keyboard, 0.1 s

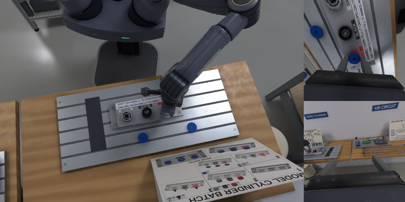R -646 602 587, 21 30 -93, -98 2 -22, 110. L 91 828 255, 0 100 0, 20 0 98, 39. Base. Camera 876, 4 95 32, 100 -4 0

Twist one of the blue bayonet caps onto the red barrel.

L> e4 x10
